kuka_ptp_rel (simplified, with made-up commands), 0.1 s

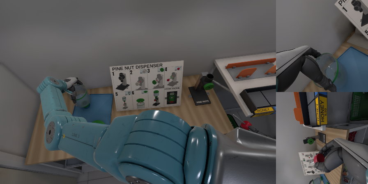R joints 33 48 -96 86 -130 -35 -37, 361 -110 197, 22 91 35, 60 16 -79, 28, tips 16 25 124, 22 69 125, 4 68 125. L joints -10 52 34 46 77 -49 -48, 258 741 163, 0 0 -100, -94 -34 0, 96, tips 15 14 122, 21 -105 124, 4 -100 125. Torso joints 548. Base. Camera -25 243 836, 50 23 -84, 37 -93 -3

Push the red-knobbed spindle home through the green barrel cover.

R: PTP_REL {A1 -0.63, A2 0.49, A3 0.91, A4 0.95, A5 0.98, A6 0.56, A7 -1.13}
R: GRIP(13.8)
L: PTP_REL {A1 -2.64, A2 0.12, A3 1.28, A4 3.62, A5 -0.56, A6 -0.67, A7 2.72}
L: GRIP(86.4)
